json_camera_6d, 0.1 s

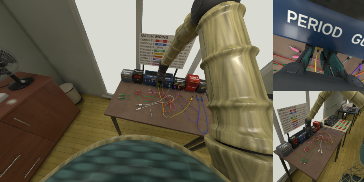R 227 -61 925, 0 68 73, 98 16 -14, 23. Base. Camera 697, 0 -67 -74
{"arm": {"position": [0.227, -0.061, 0.925], "rotation": [0.216, -0.716, 0.664, 0.976, 0.161, -0.144], "gripper": 0.023}, "base": [0.000, 0.000, 0.000]}

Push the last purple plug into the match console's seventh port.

{"arm": {"position": [0.228, -0.069, 0.916], "rotation": [0.215, -0.717, 0.663, 0.977, 0.160, -0.143], "gripper": 0.023}, "base": [0.000, 0.000, 0.000]}
